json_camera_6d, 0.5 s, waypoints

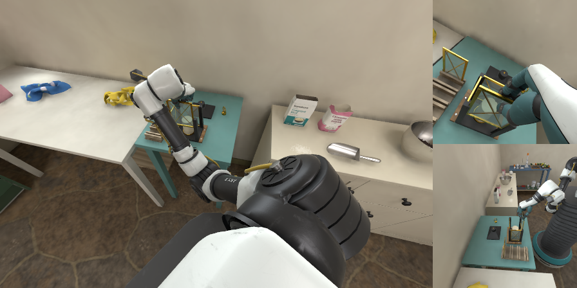R -148 -155 639, -17 48 86, 25 -82 51, 0, tips 15 40 123, 23 52 125, 6 53 124, -10 43 56, -22 42 51. Base. Head -47 51. Camera 635, 2 -61 -79
{"arm": {"position": [-0.148, -0.155, 0.639], "rotation": [-0.954, -0.298, -0.022, 0.246, -0.824, 0.510], "gripper": 0.000, "thumb": [0.015, 0.040, 0.123], "index": [0.023, 0.052, 0.125], "middle": [0.006, 0.053, 0.124], "ring": [-0.010, 0.043, 0.056], "little": [-0.022, 0.042, 0.051]}, "base": [0.000, 0.000, 0.000], "head": [-0.812, 0.895]}

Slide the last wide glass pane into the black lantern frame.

{"arm": {"position": [-0.149, -0.130, 0.671], "rotation": [-0.954, -0.299, -0.023, 0.246, -0.824, 0.510], "gripper": 0.000, "thumb": [0.024, 0.088, 0.089], "index": [0.017, 0.025, 0.109], "middle": [0.004, 0.029, 0.108], "ring": [-0.010, 0.043, 0.056], "little": [-0.021, 0.042, 0.051]}, "base": [0.000, 0.000, 0.000], "head": [-0.812, 0.895]}
